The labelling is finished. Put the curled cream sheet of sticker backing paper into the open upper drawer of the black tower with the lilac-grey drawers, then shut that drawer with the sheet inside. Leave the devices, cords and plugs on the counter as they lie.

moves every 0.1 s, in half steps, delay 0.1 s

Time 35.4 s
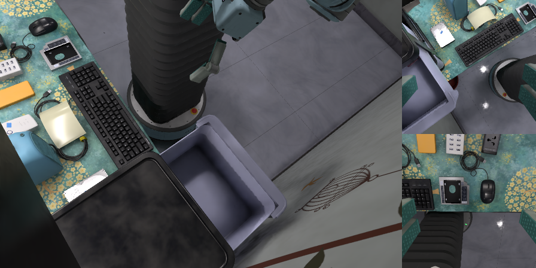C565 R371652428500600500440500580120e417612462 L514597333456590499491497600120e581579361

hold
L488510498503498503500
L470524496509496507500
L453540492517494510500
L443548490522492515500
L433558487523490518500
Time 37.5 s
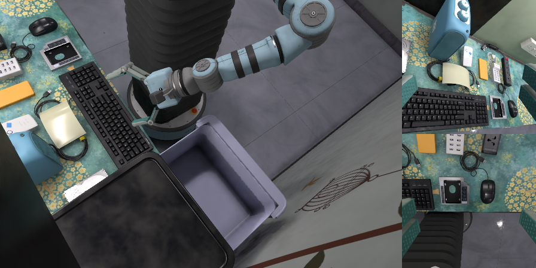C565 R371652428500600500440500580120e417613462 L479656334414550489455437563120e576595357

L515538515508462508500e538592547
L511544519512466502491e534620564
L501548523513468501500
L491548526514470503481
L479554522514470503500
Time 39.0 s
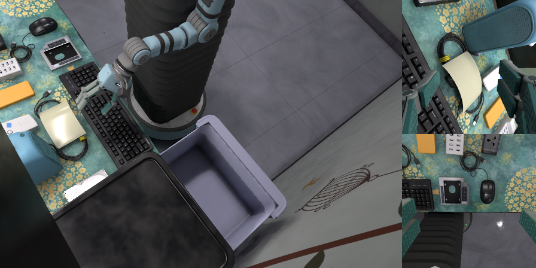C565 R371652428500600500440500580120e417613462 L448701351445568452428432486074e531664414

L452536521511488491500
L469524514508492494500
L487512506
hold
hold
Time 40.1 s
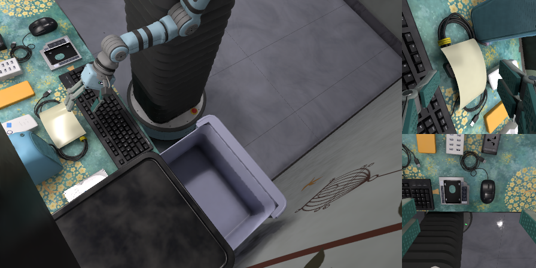C565 R371652428500600500440500580120e417612462 L439708354452575454426438475074e516662415

L499502503500500500470
L489518509503502501500
L475538517506506504500
L465554526507510506500
L461562530507512506500
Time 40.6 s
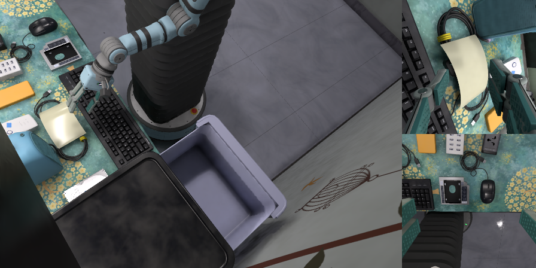C565 R371652428500600500440500580120e417612462 L438711355452575455426437475051e514661415

L463558529509512505500
L466552528509510505500
L469542518507510506500
L469534509507508506500
L475524498
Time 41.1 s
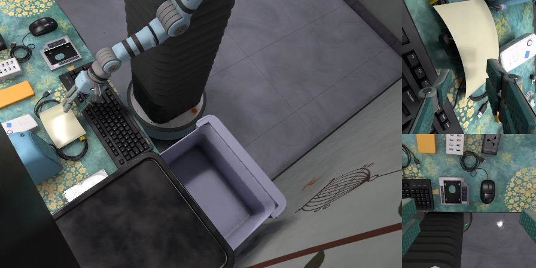C565 R371652428500600500440500580120e417612462 L427726362444575465427435478044e507657410

L482518493503504501500
L488512492
L492506492501502502500
hold
L499500498
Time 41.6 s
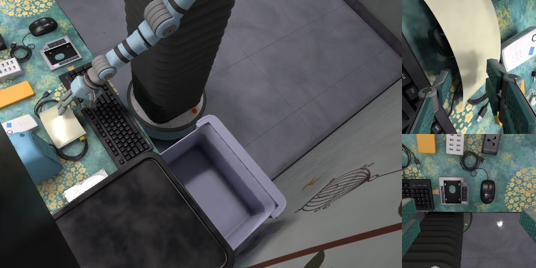C565 R371652428500600500440500580120e417612462 L422731361441574468428434479044e499651402

hold
hold
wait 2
L501500502
L499500503
hold
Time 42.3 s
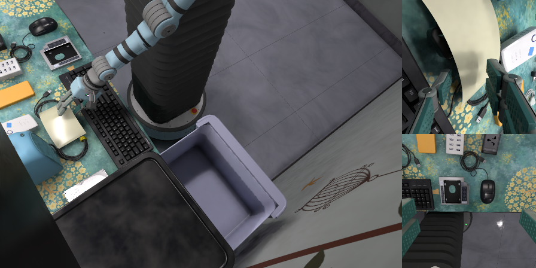C565 R371652428500600500440500580120e417612462 L422731361441574469428434479044e498651401

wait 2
L500500500500500500460
L500500500500500500460
L500498500500500500460
L500498500500500500464
hold
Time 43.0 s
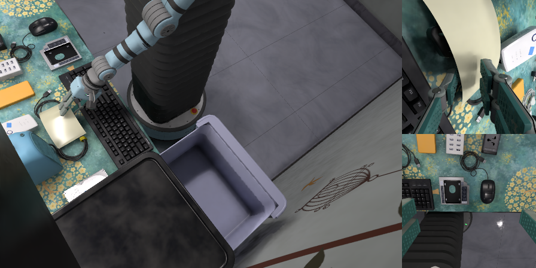C565 R371652428500600500440500580120e417612462 L422731361441574469428434479028e498651401

hold
L501496497
L503488492498498501500
L506478484498496501500
L511470480498496501500
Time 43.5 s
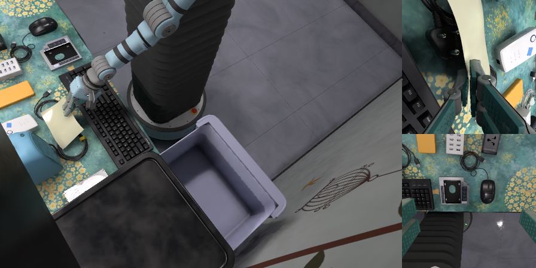C565 R371652428500600500440500580120e417612462 L422730360441574468428434479001e499652402

L516458478496496502500
L522446475497494503500
L529436472497494503500
L537428471497494503500
L540426472496494502500
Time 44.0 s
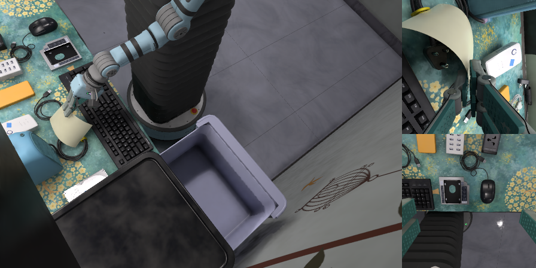C565 R371652428500600500440500580120e417612462 L427718355441573465430432477001e509658406

L538430472498494501500
L527450477
L514474487
hold
hold
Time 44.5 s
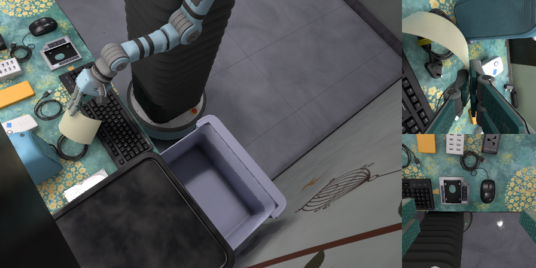C565 R371652428500600500440500580120e417612462 L435703349442572462431432475001e517661407

hold
hold
hold
hold
hold
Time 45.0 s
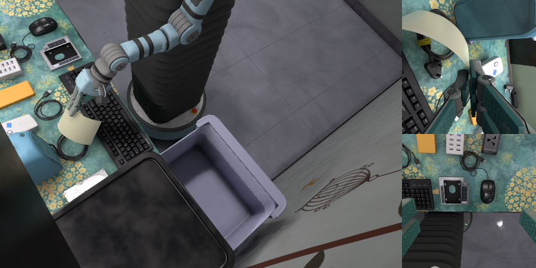C565 R371652428500600500440500580120e417612462 L435703349442572462431432476001e517661407

hold
hold
hold
hold
L504496498501498502500
L518474490501496502500
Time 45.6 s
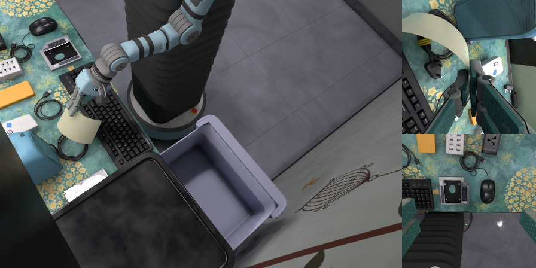C565 R371652428500600500440500580120e417612462 L435703349442572462431432475001e517661407

L535450480501494502500
L551430476501494502500
L559418474501492502500
L563412475503492501500
L563412475503492501500
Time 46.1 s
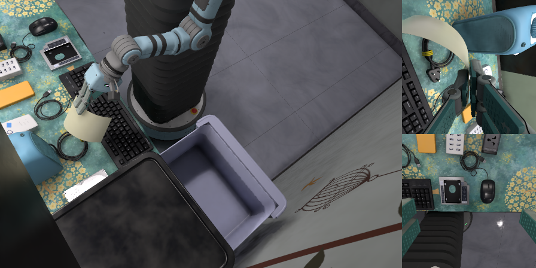C565 R371652428500600500440500580120e417612462 L446687344443571459434430471001e525662403

L563412475503492501500
L563410475502492499500
L563408475501490497500
L564408477498490496500
L564408481498490496500
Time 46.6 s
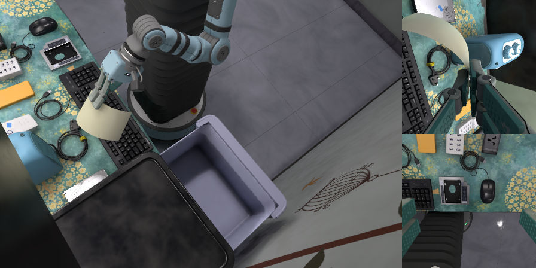C565 R371652428500600500440500580120e417612462 L461666339445571456437430466001e538657387

L565406485499488494500
L565408485500486491500
L565408485500486491500
L568408486498484490500
L569408483496484491500
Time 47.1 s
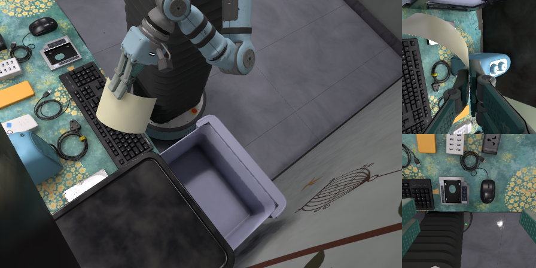C565 R371652428500600500440500580120e417612462 L479640335454573449438433460001e550640366

L571414478495482489500
L574418470495480489500
L580424459494478487500
L582434447495476485500
L582454434497472484500
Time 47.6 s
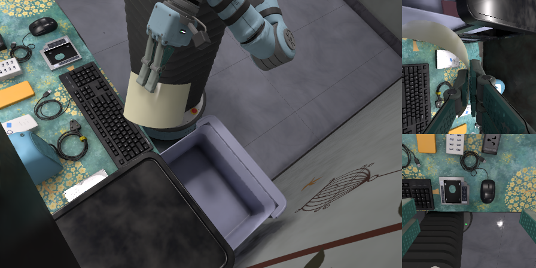C565 R371652428500600500440500580120e417612462 L498619327470574440438437453001e563613354

L581476426498468481500
L579502422498466481500
L575526422498464481500
L569546422499466483500
L558558429498468486500
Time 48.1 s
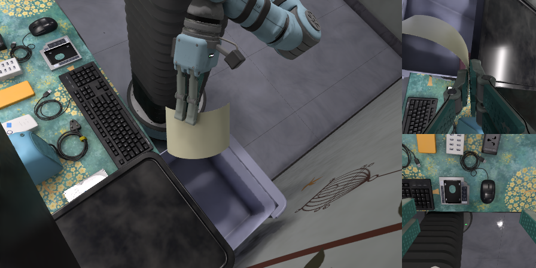C565 R371652428500600500440500580120e417612462 L515617310496577436444446438001e570601354

L548572431497472493500
L537580436496474500500
L528584440495478509500
L521586443495480513500
L516582452496482517500
